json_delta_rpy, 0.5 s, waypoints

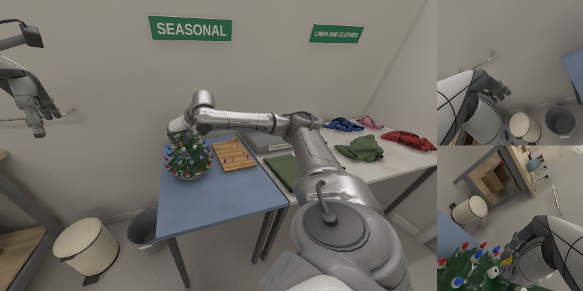R 665 -258 242, 37 -23 -90, 52 85 0, 4, tips 17 41 134, 26 63 136, 6 59 135, -11 46 62. L 629 72 443, 0 0 -100, -100 0 0, 104, tips 9 10 133, 25 -112 135, 6 -113 135, -11 -113 131. Base. Head -37 33. Camera 127 -55 586, 66 -51 -55, -61 -80 0

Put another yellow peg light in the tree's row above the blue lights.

{"right": {"position": {"x": 2.6, "y": -3.4, "z": -12.8}, "rotation": {"roll": 0.3, "pitch": 1.0, "yaw": 0.0}, "grip": 0.00, "thumb": {"thumb_x": -1.0, "thumb_y": 5.3, "thumb_z": -1.0}, "index": {"index_x": -0.5, "index_y": -5.0, "index_z": -1.8}, "middle": {"middle_x": 0.4, "middle_y": -0.9, "middle_z": -0.5}, "ring": {"ring_x": 0.0, "ring_y": -0.1, "ring_z": 0.2}}, "left": {"position": {"x": -0.4, "y": -0.2, "z": 0.2}, "rotation": {"roll": 0.0, "pitch": -0.1, "yaw": 0.0}}, "base": {"forward": 0.1, "left": 0.0, "turn_left": 0.0}}
